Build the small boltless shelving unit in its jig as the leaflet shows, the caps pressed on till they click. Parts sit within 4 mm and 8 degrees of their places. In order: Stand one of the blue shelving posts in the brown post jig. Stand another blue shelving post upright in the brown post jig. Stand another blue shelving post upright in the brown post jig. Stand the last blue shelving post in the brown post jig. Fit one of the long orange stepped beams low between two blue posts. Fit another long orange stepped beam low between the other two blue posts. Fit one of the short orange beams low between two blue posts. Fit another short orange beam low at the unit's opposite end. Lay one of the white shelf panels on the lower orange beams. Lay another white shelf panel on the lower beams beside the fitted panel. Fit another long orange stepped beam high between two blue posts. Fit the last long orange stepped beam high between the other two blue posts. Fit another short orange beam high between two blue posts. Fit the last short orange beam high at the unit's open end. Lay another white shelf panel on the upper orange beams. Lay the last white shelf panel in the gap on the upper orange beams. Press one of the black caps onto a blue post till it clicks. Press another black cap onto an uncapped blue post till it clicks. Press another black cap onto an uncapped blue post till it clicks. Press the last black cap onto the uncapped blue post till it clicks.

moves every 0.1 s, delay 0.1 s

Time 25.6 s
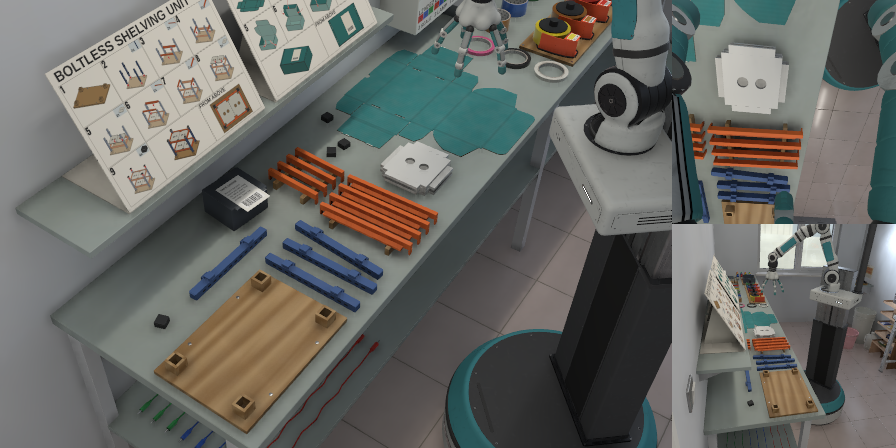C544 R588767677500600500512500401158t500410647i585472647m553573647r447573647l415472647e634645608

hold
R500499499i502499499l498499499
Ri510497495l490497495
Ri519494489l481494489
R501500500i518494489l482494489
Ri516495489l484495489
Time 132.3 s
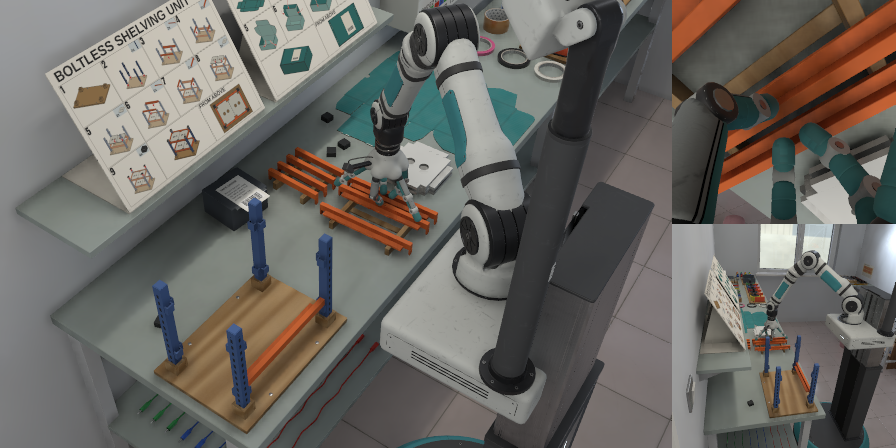C544 R536836624500600500555500583024t500480646i613463629m512516646r488516646l387463629e553690568

R500510499
R500508499
R501506499
R500503500
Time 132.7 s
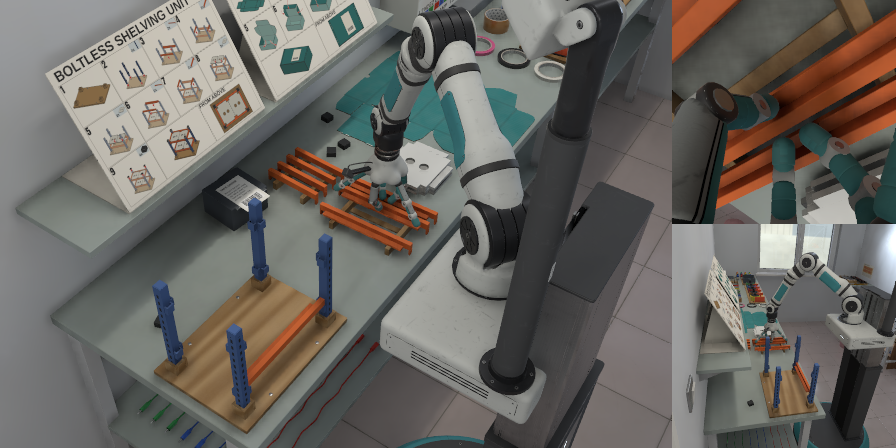C544 R535840623500600500555500583024t500480646i613463629m512516646r488516646l387463629e553693570

hold
hold
Rt500502500m500499500r501499500
Rt500505500m498497500r502497500
R501499499
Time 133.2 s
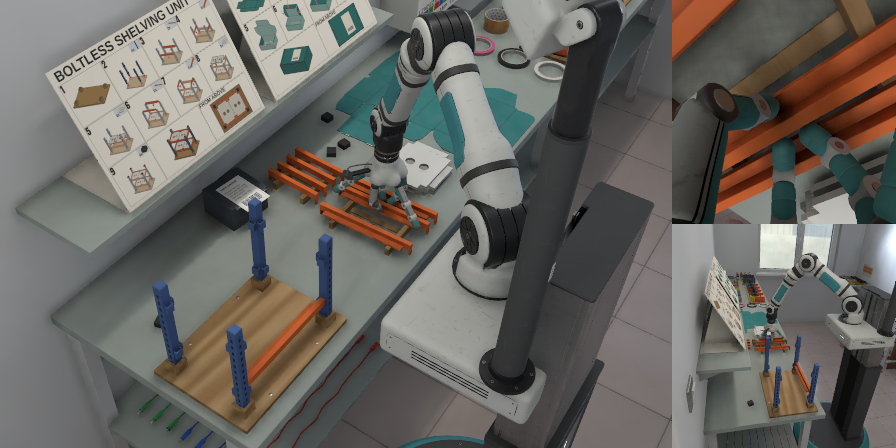C544 R535841624499600500555500583022t500481647i613463629m511516646r489515646l387463629e553693570

Rt500505500m498497500r503497500
Rt500500499m497496500r500501500
Rt500508496i499500501m497495497r504495497l501500501
Rt500519488i495501504m491487491r509487491l503501503
Rt500528480i494502505m487481484r514480484l506502506
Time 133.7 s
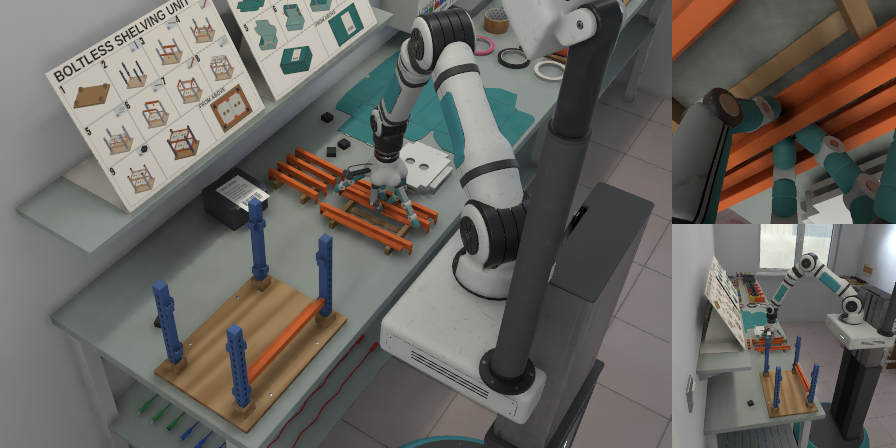C544 R535841624499600500555500583018t500482647i613463629m509514647r490514646l387463629e553693570

Rt500529479i494502505m487481484r513480485l508503507
Ri494502505l507502506
Ri494502505m489482486l506502505
R500497499i494502505r511482486l506502504
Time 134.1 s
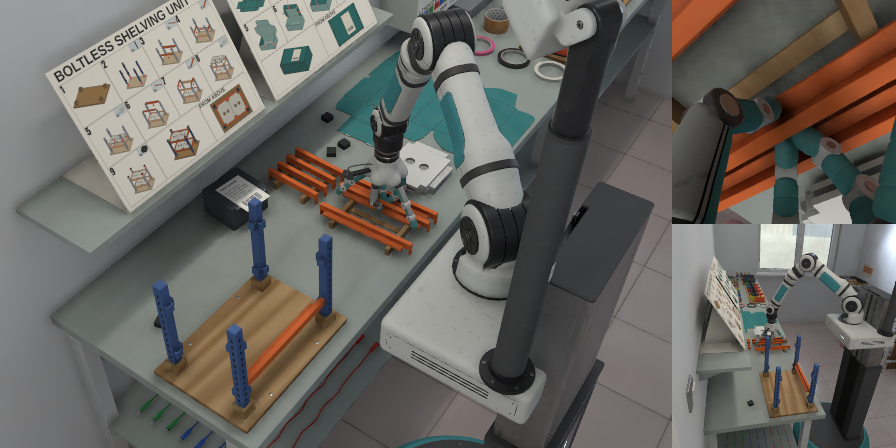C544 R535841624499600500555500583013t500483647i605466636m507512644r494512644l395466636e553693570

R500495499i494502504
R501491499i494502504
R501487499l504501503
R501484499i495502503l506502503
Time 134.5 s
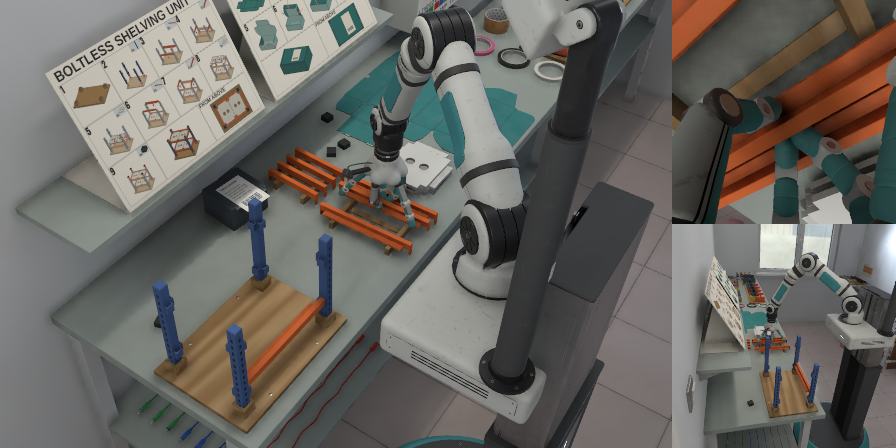C544 R535839624499600500555500583013t500483647i599468640m507512644r494512644l401468640e553692570

R500485499l505501503
R500490499i496501502l501500500
Ri497501501l502501501
hold
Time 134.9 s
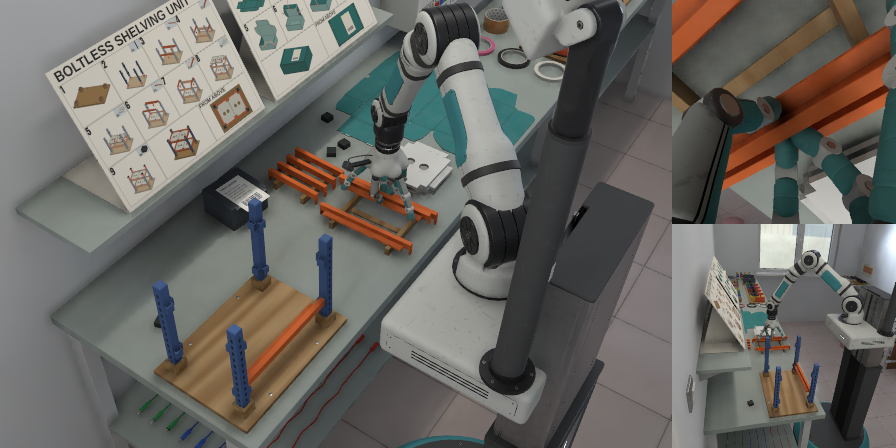C544 R535834624499600500555500583013t500483647i594470643m507512644r494512644l406469643e554688567

Ri497501501l503501502
R499497497500499500500
R493491486501494499500
R485484474502488498500
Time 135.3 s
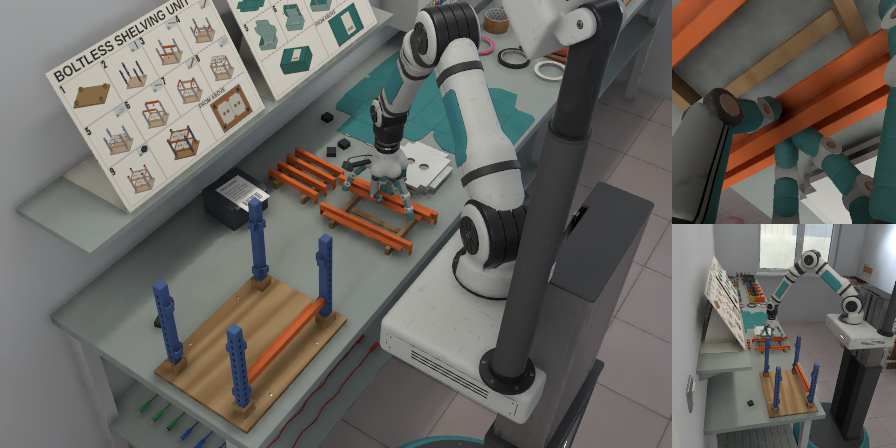C544 R534833621500600500552500585013t500483647i590471644m507512644r494512644l408470644e553686566

R476478461503481498500i498500501l499500499
R471476452503477496500
R469477448502476495500
R468479448501475494500l502500500
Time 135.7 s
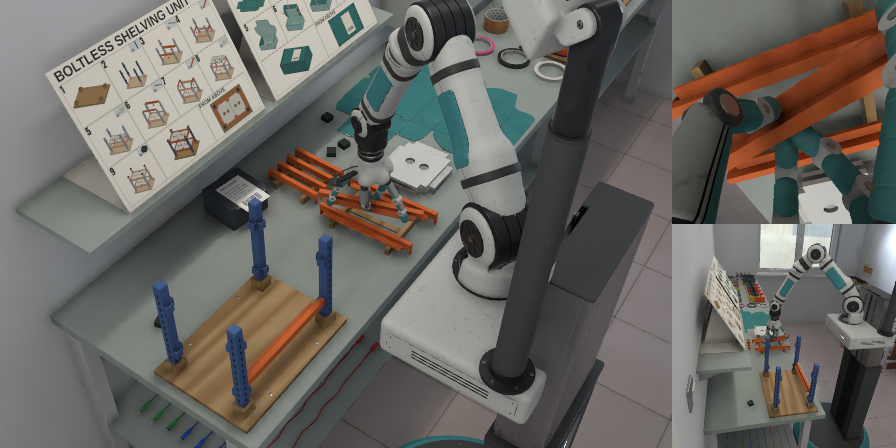C544 R524825606504600505528494596013t500483647i589471645m507512644r494512644l407470644e549678556

R468481449500475493500
R468482449499475493500l503501501
R468482448498476493500
R467482449498476493500
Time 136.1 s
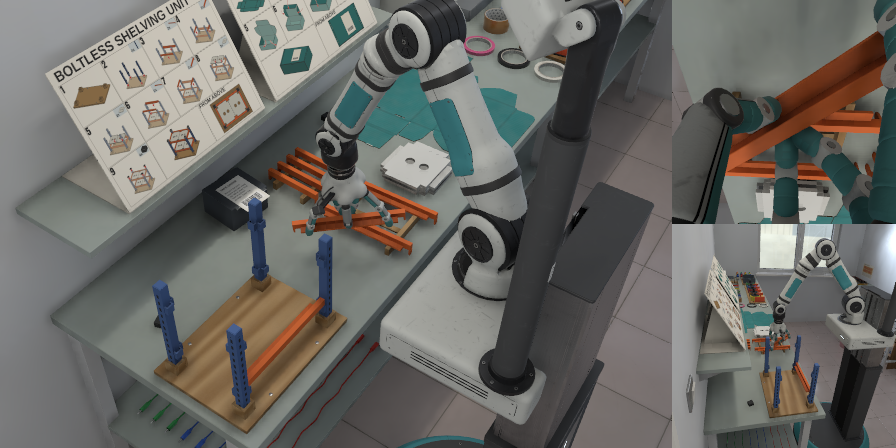C544 R509816581513599509485493599013t500483647i589471645m507512644r494512644l410471644e540668536

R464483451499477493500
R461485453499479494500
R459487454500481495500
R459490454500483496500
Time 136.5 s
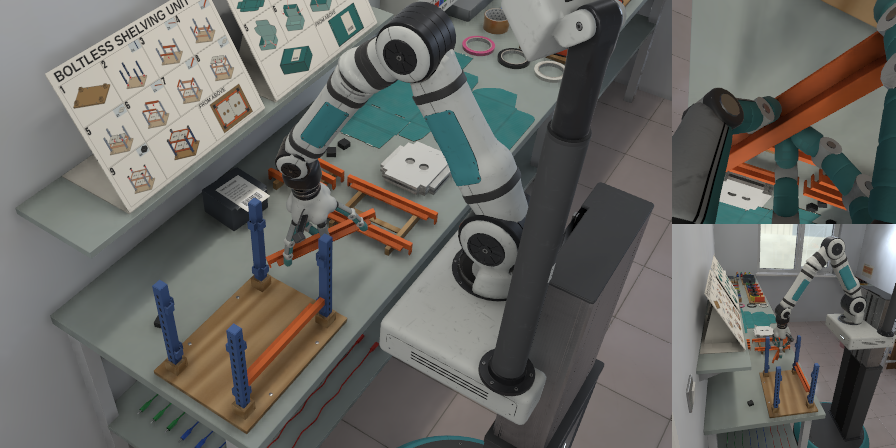C544 R493810560519597514454496589013t500483647i589471645m507512644r494512644l410471645e534666523

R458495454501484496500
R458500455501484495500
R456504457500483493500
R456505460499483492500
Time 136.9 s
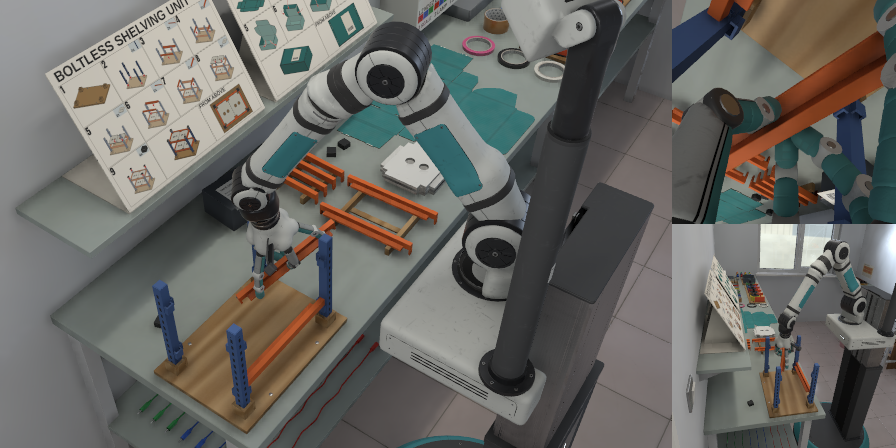C544 R474809541523595521434500575000t500496639i589471645m506506641r495506641l410471645e523671512

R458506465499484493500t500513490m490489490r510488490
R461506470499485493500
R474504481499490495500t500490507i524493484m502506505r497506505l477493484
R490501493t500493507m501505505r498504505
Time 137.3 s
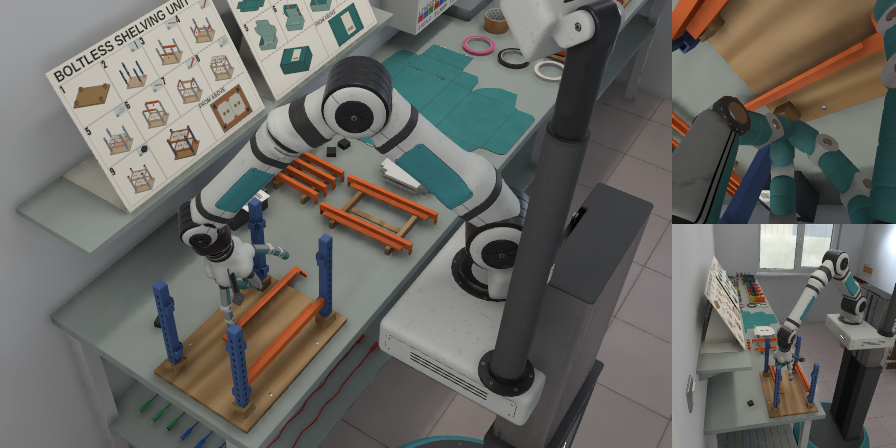C544 R458812528528592525420508559000t500495641i593469643m507506642r494506642l407470643e511680506

Ri520494486r499503504
Rt500500503m499500502r501500502l492497494
Rt500504501m498497501r503497501
Rt500505500m497497500
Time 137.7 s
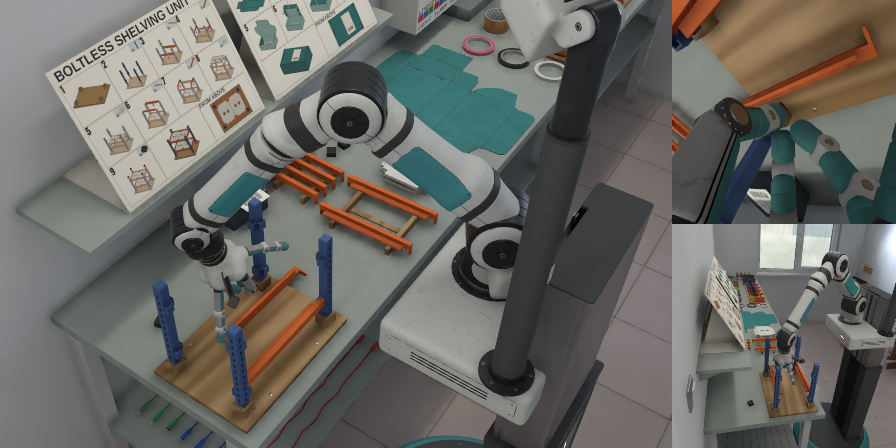C544 R458812528528593525420508559006t500491647i613463629m507509647r493509647l387463628e511680506

R501499500t500505500m496496500r504495501
R503497500499497499500t500496499m500501499r500502499
R509492499498488498500t500491500m502504499r498505498
R515487498496480496500t500488500m504508499r495509499
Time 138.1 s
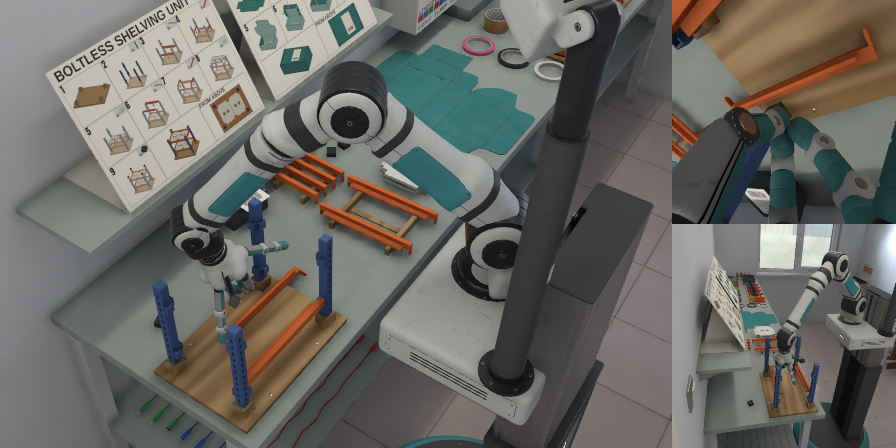C544 R458811528528593525418510556003t500492647i613463629m507508647r493507648l387463629e511680506

R519482497495473494500t500491500r496507500
R520481497494470493500r497505500
R520480497494469492500
R521481498495468491500
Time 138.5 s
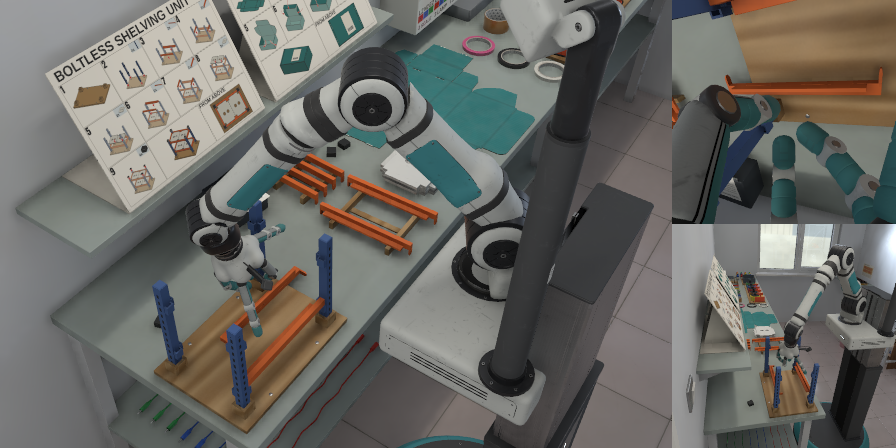C544 R467803526525592529403522512021t500481647i613463629m511515647r489515647l387463629e521671503

R521481498495468491500
R520482497495469490500
R518483498495469490500
R516485500495469489500
